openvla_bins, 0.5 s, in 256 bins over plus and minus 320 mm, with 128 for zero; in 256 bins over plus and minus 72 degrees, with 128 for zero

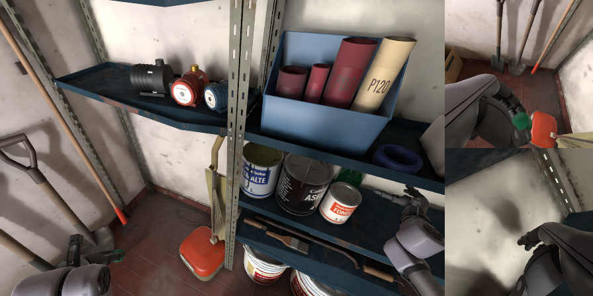R 611 153 697, -8 -34 94, 100 -5 7, 96, tips 15 -12 123, 26 105 124, 5 106 125, -16 106 122, -40 102 103. L -301 304 550, 49 19 85, 86 -26 -43, 23, tips 15 -26 124, 22 -65 126, 5 -65 125, -12 -43 56, -28 -40 51. Base. Head -10 40. Camera 1518, 0 -76 -64

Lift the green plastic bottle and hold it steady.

119 123 137 128 107 110 255 128 128 128 128 128 128 128 128 128 128 128 128 128 128 128 128 128 128 128 128 128 23 128 128 128 128 128 128 128 128 128 128 128 128 128 128 128 128 128 128 128 128
